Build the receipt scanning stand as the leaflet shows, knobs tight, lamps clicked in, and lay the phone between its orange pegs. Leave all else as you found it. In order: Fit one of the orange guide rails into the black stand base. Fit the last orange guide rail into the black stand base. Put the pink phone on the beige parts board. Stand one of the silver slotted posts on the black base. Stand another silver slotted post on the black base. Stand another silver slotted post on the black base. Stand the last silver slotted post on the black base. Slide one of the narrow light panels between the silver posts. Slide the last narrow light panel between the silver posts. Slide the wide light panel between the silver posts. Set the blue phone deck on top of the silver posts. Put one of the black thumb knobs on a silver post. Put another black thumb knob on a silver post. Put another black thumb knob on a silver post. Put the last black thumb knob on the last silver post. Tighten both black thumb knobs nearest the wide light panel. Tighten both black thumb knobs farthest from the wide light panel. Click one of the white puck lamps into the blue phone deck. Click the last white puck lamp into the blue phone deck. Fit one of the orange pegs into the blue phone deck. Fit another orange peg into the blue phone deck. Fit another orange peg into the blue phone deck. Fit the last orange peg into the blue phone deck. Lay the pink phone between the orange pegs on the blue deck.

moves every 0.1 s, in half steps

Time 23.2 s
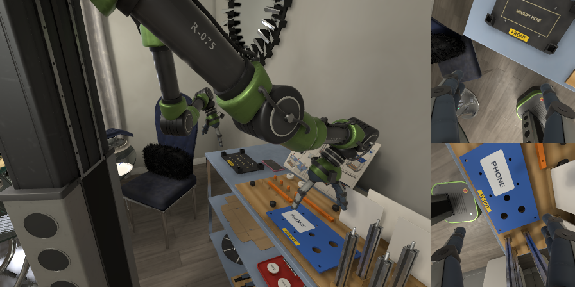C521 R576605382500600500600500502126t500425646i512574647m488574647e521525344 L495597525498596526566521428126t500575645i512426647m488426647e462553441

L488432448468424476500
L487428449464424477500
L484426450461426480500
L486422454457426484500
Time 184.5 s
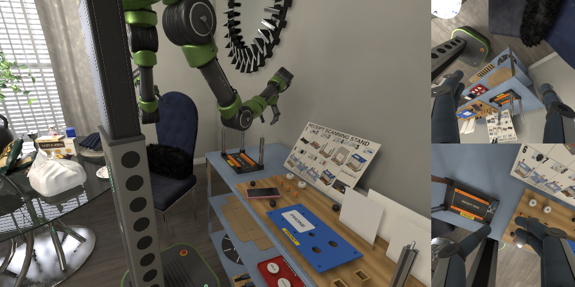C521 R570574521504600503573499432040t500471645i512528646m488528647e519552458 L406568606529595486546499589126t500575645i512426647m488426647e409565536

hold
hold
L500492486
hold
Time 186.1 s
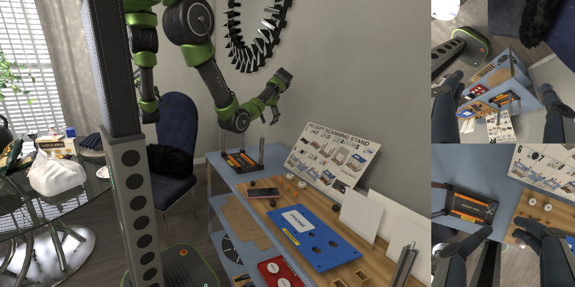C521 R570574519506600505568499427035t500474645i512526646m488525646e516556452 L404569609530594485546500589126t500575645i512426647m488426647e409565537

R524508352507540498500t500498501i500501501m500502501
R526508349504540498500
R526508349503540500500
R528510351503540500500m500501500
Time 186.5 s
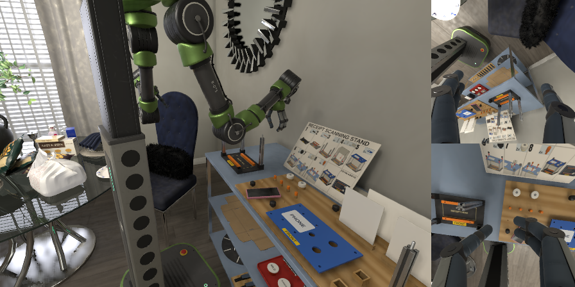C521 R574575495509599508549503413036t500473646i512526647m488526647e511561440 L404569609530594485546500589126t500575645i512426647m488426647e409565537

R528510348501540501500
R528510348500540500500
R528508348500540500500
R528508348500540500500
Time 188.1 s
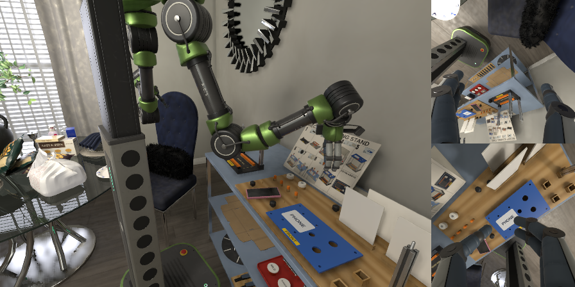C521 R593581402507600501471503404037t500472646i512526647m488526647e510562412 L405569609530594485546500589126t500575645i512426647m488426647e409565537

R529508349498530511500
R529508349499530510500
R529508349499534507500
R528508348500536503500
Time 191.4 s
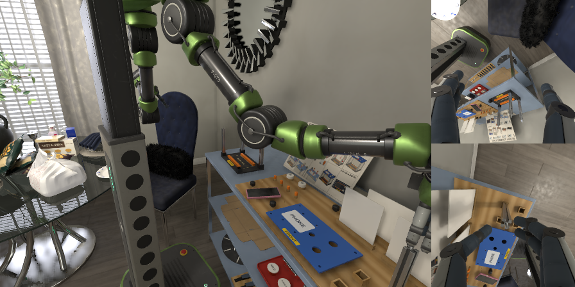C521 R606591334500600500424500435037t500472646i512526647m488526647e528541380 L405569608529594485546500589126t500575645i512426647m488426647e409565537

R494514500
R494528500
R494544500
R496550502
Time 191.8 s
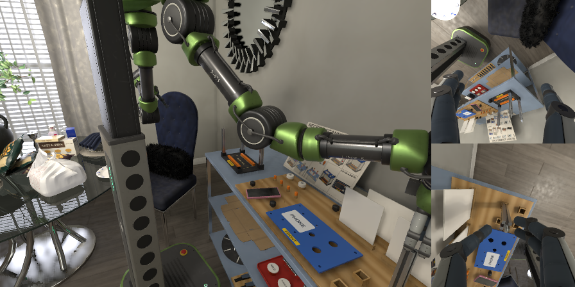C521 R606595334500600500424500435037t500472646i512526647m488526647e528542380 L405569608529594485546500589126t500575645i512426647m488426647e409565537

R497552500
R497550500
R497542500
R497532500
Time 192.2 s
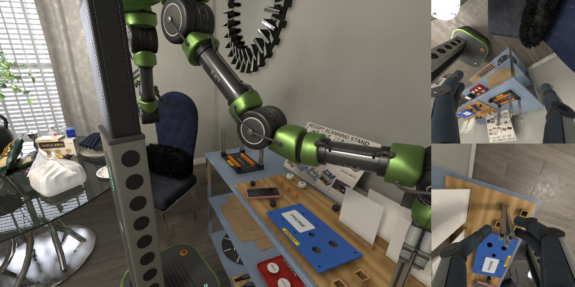C521 R606603334500600500424500435037t500472646i512526647m488526647e528542380 L405569608529594485546500589126t500575645i512426647m488426647e409565537

R497522500
R497514500
hold
hold
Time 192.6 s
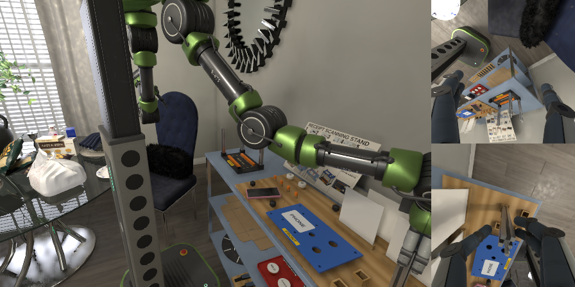C521 R606606334500600500424500435037t500472646i512526647m488526647e528542380 L405569608529594485546500589126t500575645i512426647m488426647e409565537

hold
hold
Rt500505500i500495500m500494500
hold
Rt500506500i500495500m500494500
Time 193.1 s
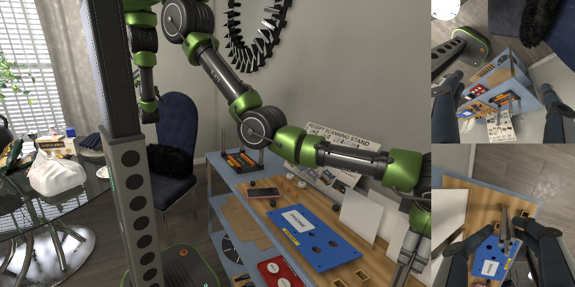C521 R606606334500600500424500435028t500476646i512522647m488522647e528542380 L405569608529594485546500589126t500575645i512426647m488426647e409565537

Rt500505500i500495500m500494500
Rt500505500i500495500m500494500
Rt500505500i500495500m500494500
Rt500505500i500495500m500494500
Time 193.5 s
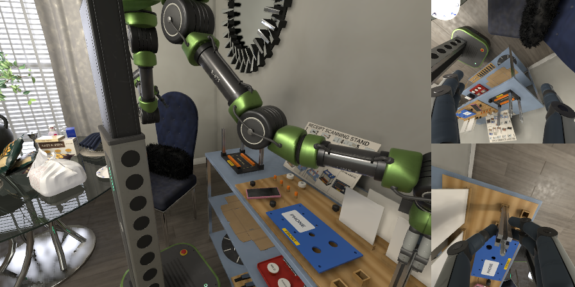C521 R606606334500600500424500435017t500482646i512517647m488516647e528542380 L405569608529594485546500589126t500575645i512426647m488426647e409565537

Rt500506500i500495500m500494500
Rt500500499i500494500m500499500
Ri500494500m500499499
Ri500494500
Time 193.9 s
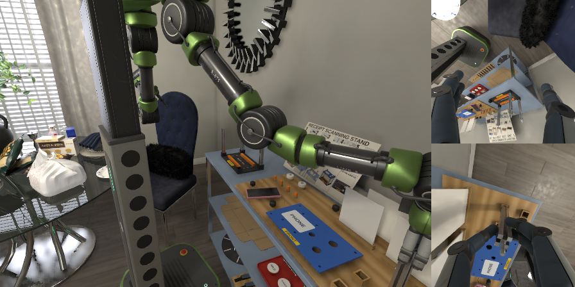C521 R606606334500600500424500435013t500482645i512510647m488515647e528542380 L405569608529594485546500589126t500575645i512426647m488426647e409565537

Ri500494500
Ri500499499m500498499
Rt500510497i500494497m500490497
Rt500517493i500489494m500485494
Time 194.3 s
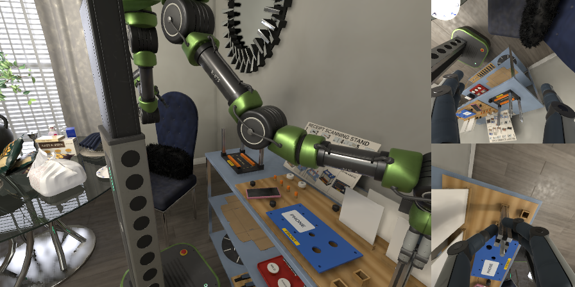C521 R606606334500600500424500435009t500484645i512505645m488514647e528542380 L405569608529594485546500589126t500575645i512426647m488426647e409565537

Rt500514494i500491496m500487495
Rt500514494i500493497m500484494
Rt500514494m500482493
Rt500515493i500495498m500482492
Rm500481492
Rt500516493
hold
Ri500495497m500480491
R496482504t500517492i500494497m500479491
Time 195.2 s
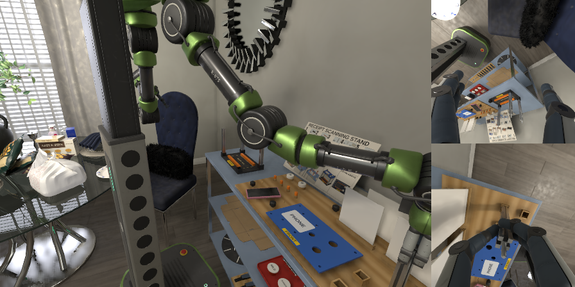C521 R606606334500600500424500435004t500486644i512501644m488514647e528542380 L405569608529594485546500589126t500575645i512426647m488426647e409565537

R492452514500498500500
R480436542499492499500t500518491m500478490
R464438579499482499500i500494497
R448452613498472496500t500520490i500492497m500476489
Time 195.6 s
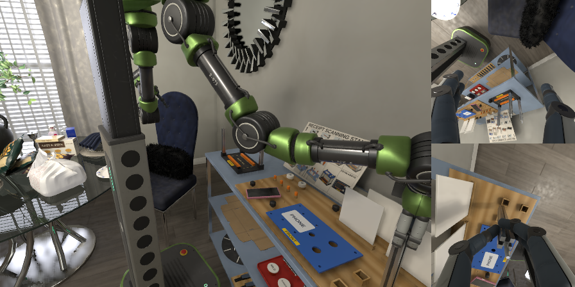C521 R603598341501600499427500431003t500487643i512501643m488515647e525546384 L405569608529594485546500589126t500575645i512426647m488426647e409565537

R439462635498466496500t500520490i500491496m500474488
R435468642498464496500i500492496m500474487
R434470644498464496500
R435470645500464497500
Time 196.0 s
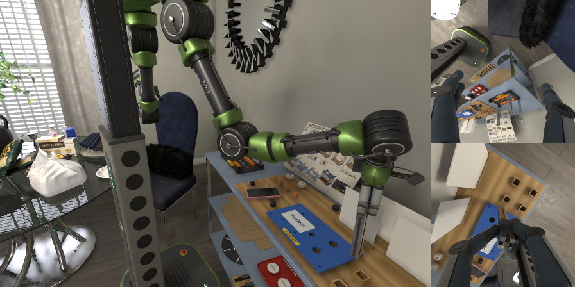C521 R594593363504600498441501419003t500487643i512500644m488515647e515557397 L405569609529594485546500589126t500575645i512426647m488426647e409565537

R435472645500464497500
R435472645498464496500
R434472644500464494500
R434472644500466492500
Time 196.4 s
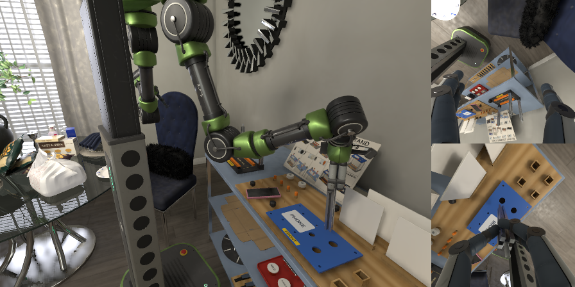C521 R584588385507600498458501409003t500487643i512500644m488515647e505563409 L405569609529594485546500589126t500575645i512426647m488426647e409565537

R434474644501468490500
R434476644501468490500
R435478645501468490500
R435482645503466491500
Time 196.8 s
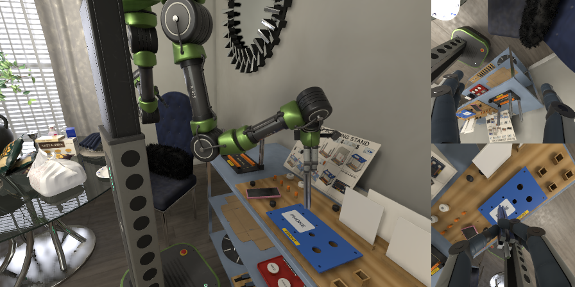C521 R575585407513599499474502404003t500487643i512500644m488515647e492567418 L405569609529594485546500589126t500575645i512426647m488426647e409565537

R435486645503464494500i500494497m500473486
R435490645503462497500
R437492644501460499500
R437496644500458500500
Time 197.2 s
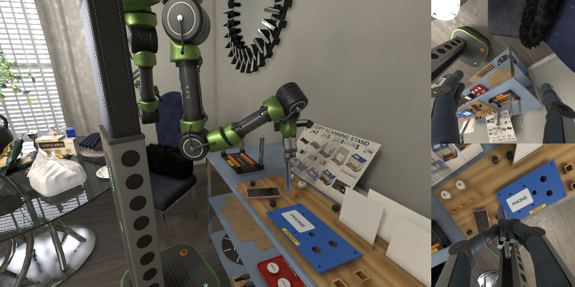C521 R565583430515599501493502400003t500487643i512500644m488515647e482568423 L404569609529594485546500589126t500575645i512426647m488426647e409565537

R437500644500458503500
R437502644500458503500
R438506645500460500500
R435508645503462497500
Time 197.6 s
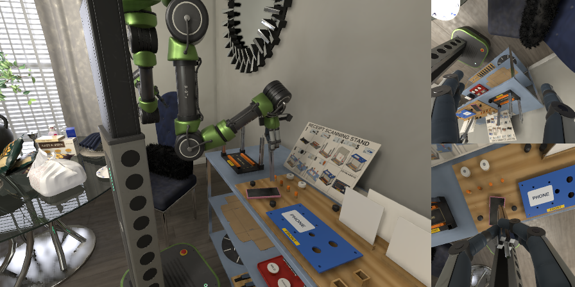C521 R556583452514599503515501401003t500487643i512500644m488515647e475568423 L404569609529594485546500589126t500575645i512426647m488426647e409565537

R435512645504462496500
R435512645504462496500
R437512644506462497500
R438512645506462497500
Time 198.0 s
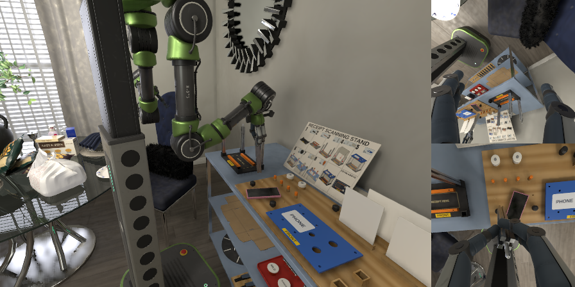C521 R546585474515599507534501406003t500487643i512500644m488515647e473568421 L404569609529594485546500589126t500575645i512426647m488426647e409565537

R438514645506464497500
R438514645506464497500t500519491i500495498m500472485
R437514644506464497500
R441512636506464497500
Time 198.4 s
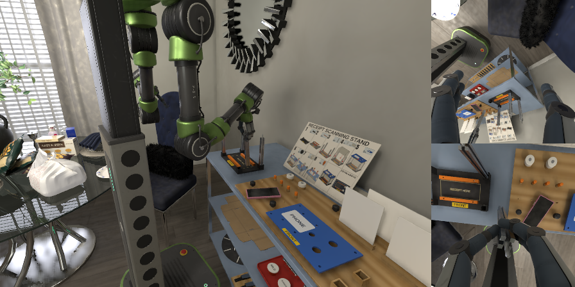C521 R537587497515598511551502414003t500487643i512500644m488515647e478568422 L404569609529594485546500589126t500575645i512426647m488426647e409565537

R445510623506468497500
R456514599506474497500
R468522569504482498500
R481530540
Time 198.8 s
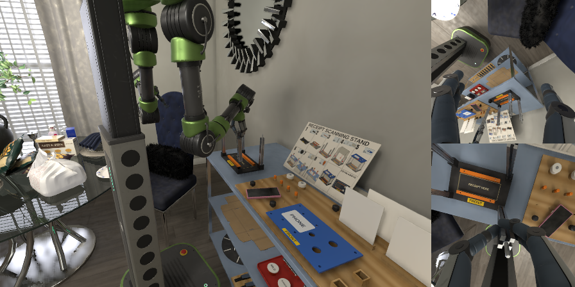C521 R530590512515598515562502422003t500487643i512500644m488515647e482568427 L404569609529594485546500589126t500575645i512426647m488426647e409565537

R491528519
R497526506
R499522499
R499520499
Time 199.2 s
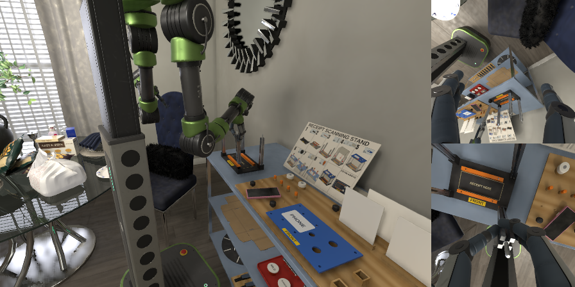C521 R529594513514598515563503423003t500487643i512500644m488515647e482568427 L404569609530594485546500589126t500575645i512426647m488426647e409565537

R500518497
R499514499
R500510497
R498506496
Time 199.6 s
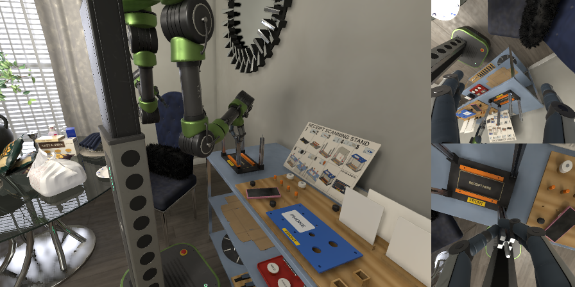C521 R529596514514598516563503423003t500487643i512500644m488515647e482568427 L404569609530594485546500589126t500575645i512426647m488426647e409565537

Rm500471484
hold
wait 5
R500498497
hold
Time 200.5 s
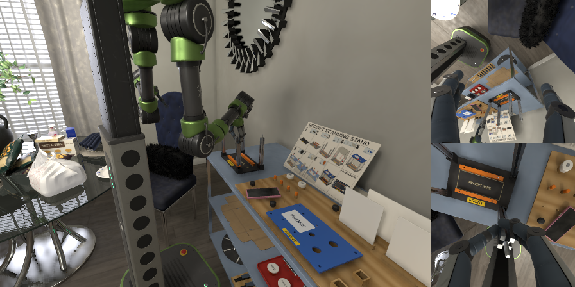C521 R529597514514598516563503423003t500487643i512500644m488514647e481568426 L404569609530594485546500589126t500575645i512426647m488426647e409565537

hold
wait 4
Ri500496498m500471483
R500498494
hold
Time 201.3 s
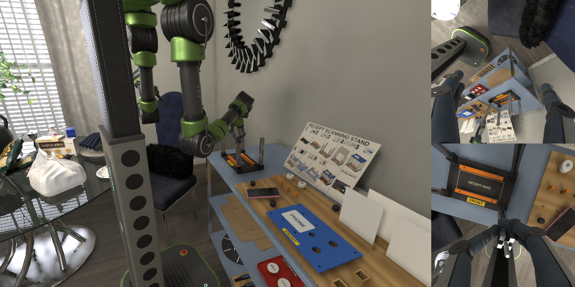C521 R529597513514598516563503423003t500487643i512500644m488514646e481568426 L404569609530594485546500589126t500575645i512426647m488426647e409565537

hold
hold
R503506491
R505512489
R505516489
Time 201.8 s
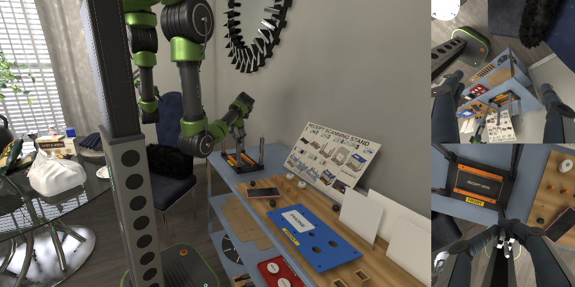C521 R530597513514598516563503423003t500487643i512500644m488514646e481568426 L404569609530594485546500589126t500575645i512426647m488426647e409565537

R504514493
R501510496
R500508497
R496504496
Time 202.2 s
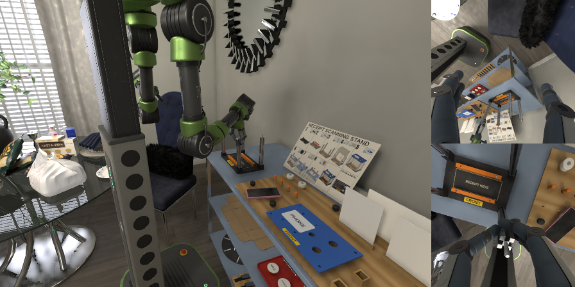C521 R530600512514598516563503423003t500487643i512500644m488514646e481568425 L404569609530594485546500589126t500575645i512426647m488426647e409565537

R491502495
R487500493
R487498493
R491498489
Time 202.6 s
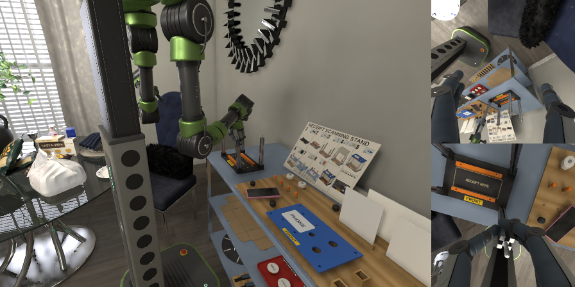C521 R529600512515598516563503423003t500487643i512500644m488514646e480568424 L404569609530594485546500589126t500575645i512426647m488426647e409565537

R495500487t500518492i500497499m500470483
R501500484
R502500486
R507500496494498503500
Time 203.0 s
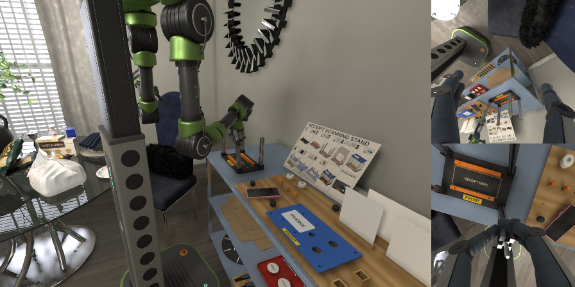C521 R529600510514598516563503423003t500487643i512500644m488514646e479568423 L404569609530594485546500589126t500575645i512426647m488426647e409565537

R510500510489498506500
R515500522480498509500
R517502529478498509500
R515502531478500509500
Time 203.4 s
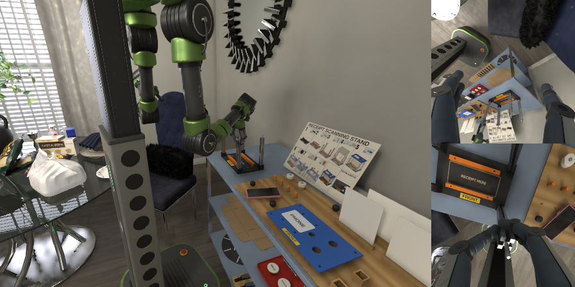C521 R531601513510599507564499423003t500487643i512500644m488514646e484568429 L404569609530594485546500589126t500575645i512426647m488426647e409565537

R514502529480500509500
R511504524483500509500
R510502518486498506500
R506502511
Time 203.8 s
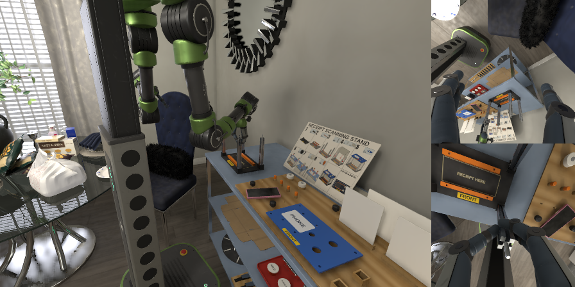C521 R533601517506600498565495424003t500487643i512500644m488514646e490567437 L404569609530594485546500589126t500575645i512426647m488426647e409565537

hold
hold
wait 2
R501504501499500501500m500470482
R504510504
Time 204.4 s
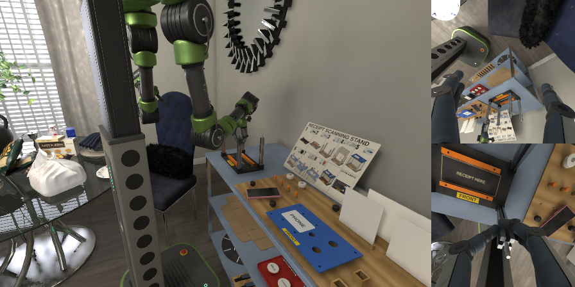C521 R533602518505600497565494424003t500487643i512500644m488514646e491566439 L404569609530594485546500589126t500575645i512426647m488426647e409565537

R506516505
R504520504
R501518501
R499516499
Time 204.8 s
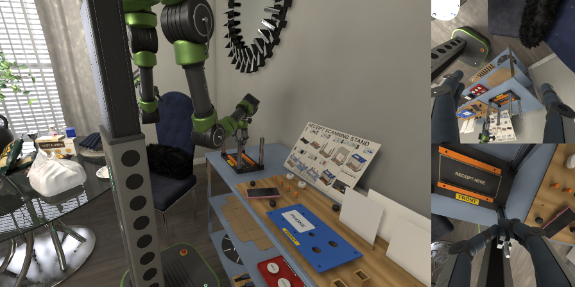C521 R534605519505600496565494424003t500487643i512500644m488514646e492566440 L404569609530594485546500589126t500575645i512426647m488426647e409565537

hold
R498506496
hold
hold
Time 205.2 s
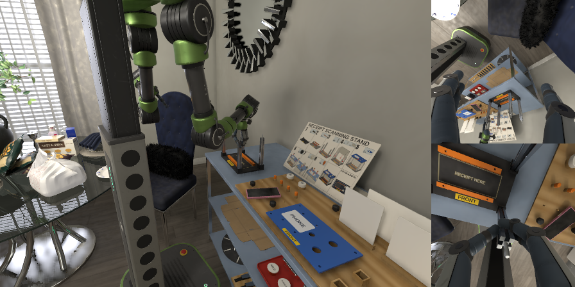C521 R533606519505600496565494424003t500487643i512500644m488514646e492566440 L404569609530594485546500589126t500575645i512426647m488426647e409565537

Rt500514494i500498499m500477488
Rt500505499i500499500m500491497
Rt500499500i500501500m500501500
Rt500498500i500502500m500502500
Rt500497500i500504500m500503500
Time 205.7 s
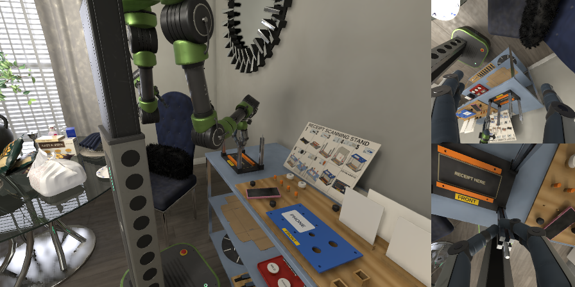C521 R534606519505600496565494424006t500485644i512501644m488516647e492566440 L404569609530594485546500589126t500575645i512426647m488426647e409565537

R500502497t500496500i500505501m500503500
Rt500486501i500522502m500512500
Rt500485501i500523502m500510500
Rt500491501
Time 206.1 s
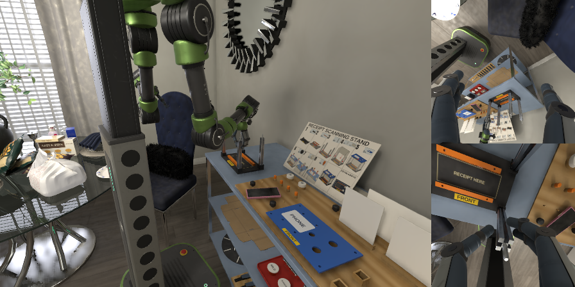C521 R534606519505600496565494424032t500473645i512518646m488525647e492566440 L404569609530594485546500589126t500575645i512426647m488426647e409565537

Rt500498501
hold
Ri500502500
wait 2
R500474497
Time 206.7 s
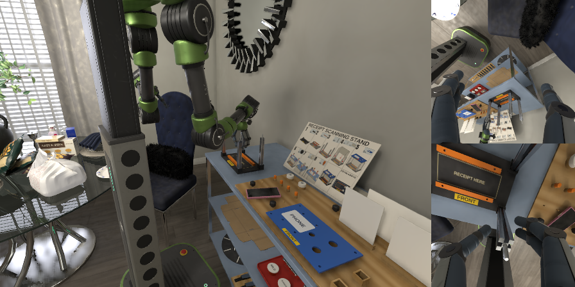C521 R534606519505600496565494424040t500471646i512527646m488528647e492566440 L404569609530594485546500589126t500575645i512426647m488426647e409565537

R500450497
R500430497
R500426497
R500434497
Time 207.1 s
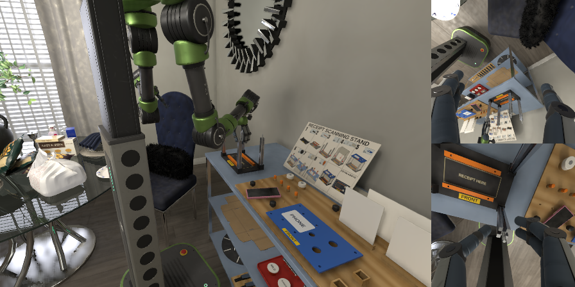C521 R534598519505600496565494424040t500471646i512528646m488528647e493566441 L404569609530594485546500589126t500575645i512426647m488426647e409565537

R500448497
R500466497
hold
hold
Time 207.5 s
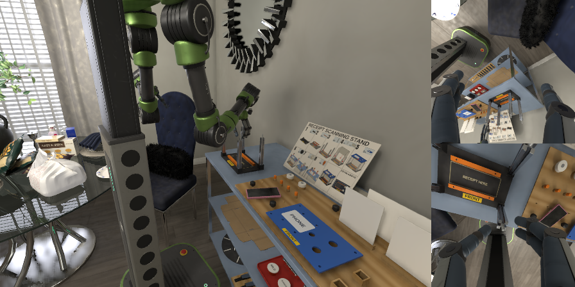C521 R534591519505600496565494424040t500471646i512528646m488528647e494565443 L404569609530594485546500589126t500575645i512426647m488426647e409565537

hold
hold
R509476484500510500500t500505500i500496500m500495500
R524456468500522497500i500495500
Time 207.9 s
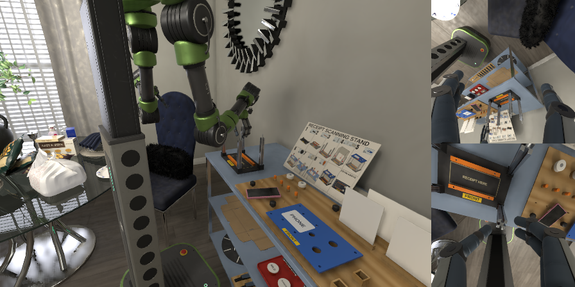C521 R534590518505600496564494423035t500473646i512526646m488526647e494565443 L404569609530594485546500589126t500575645i512426647m488426647e409565537

R550454440501536496500t500505500m500495500
R572470414503544494500t500503499i500498500m500498499
R589486394501550493500t500510497i500493498m500492498
R597494385501554493500t500503499i500498499m500497499
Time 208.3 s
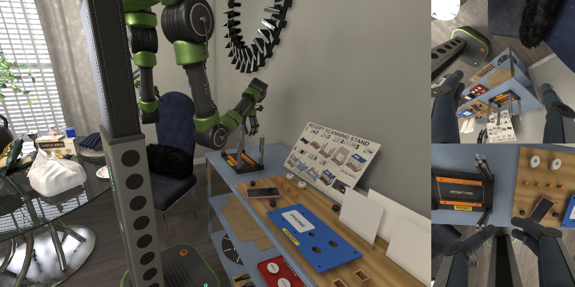C521 R545585506507600496544493411022t500481644i512520645m488519646e494566439 L404569609530594485546500589126t500575645i512426647m488426647e409565537

R600498382500554492500t500508498i500494499m500494499
R600498382500556492500t500496501i500502501m500502501
R598500384498554490500m500503501
R600500385497556492500t500495502
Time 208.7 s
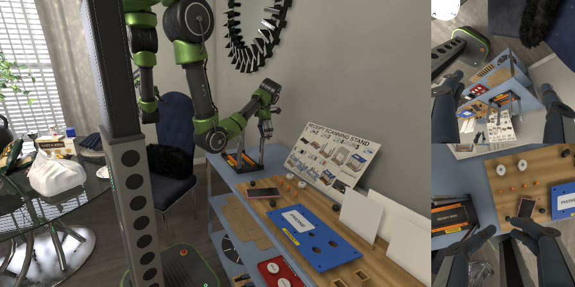C521 R559585491509599494520492402023t500480644i512520646m488519646e494567433 L404569609530594485546500589126t500575645i512426647m488426647e409565537

R600500385497556492500
R601500384497556492500
R600500382497554492500
R598500381496554493500
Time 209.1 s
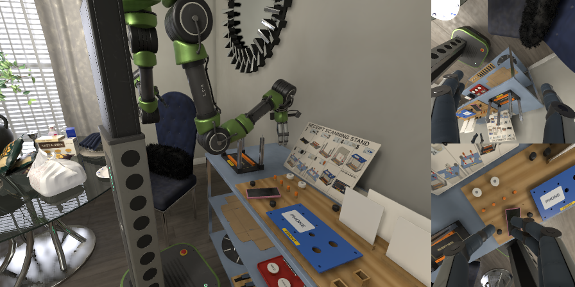C521 R576585471510599490486491401026t500478646i512521646m488521646e496566431 L404569609530594485546500589126t500575645i512426647m488426647e409565537

R597502379496554493500
R595504378496556493500
R592506375494556492500
R588508374494556492500
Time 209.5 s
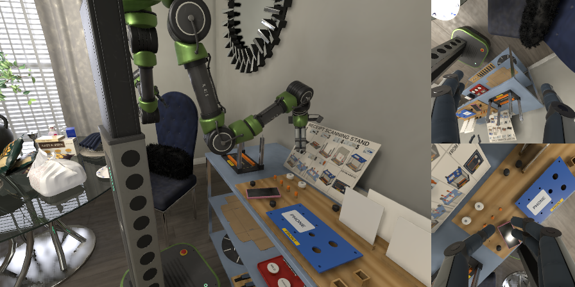C521 R589586455509599485461490408026t500478646i512521646m488521646e501565429 L404569609530594485546500589126t500575645i512426647m488426647e409565537

R584510373493554493500
R581512370493554493500
R575516367491554495500
R572518365491556495500
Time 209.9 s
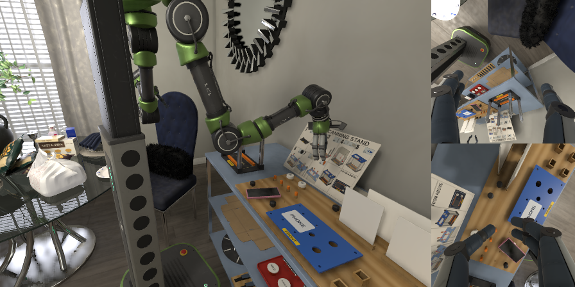C521 R602587435507598480436489424026t500478646i512521646m488521646e507564426 L404569609530594485546500589126t500575645i512426647m488426647e409565537

R565522363493556496500
R561524362493556496500
R556526361493554496500
R554526364491552497500
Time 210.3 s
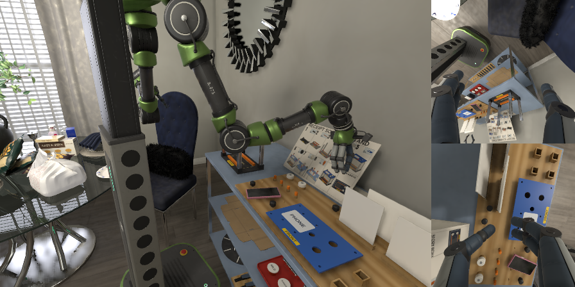C521 R613592412500597475415487449026t500478646i512521646m488521646e514561422 L405569609530594485546500589126t500575645i512426647m488426647e409565537

R548524375491548497500
R542522391491542497500
R530526421494530497500
R518530451496520499500
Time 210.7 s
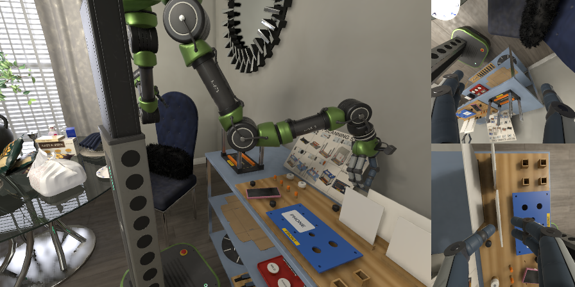C521 R619596396495596472406486469026t500478646i512521646m488521646e521558418 L405569609529594485546500589126t500575645i512426647m488426647e409565537

R509530476
R502524489
R498518496
R499512499
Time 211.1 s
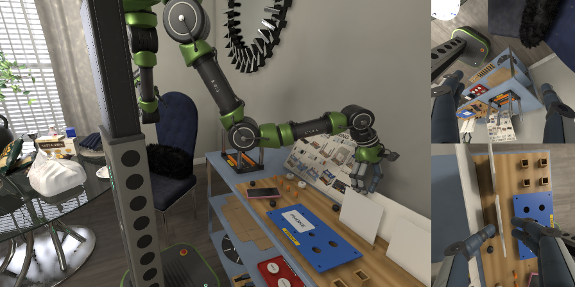C521 R620599394494596471405486472026t500478646i512521646m488521646e522558417 L405569609529594485546500589126t500575645i512426647m488426647e409565537

hold
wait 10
R497498500
hold
hold
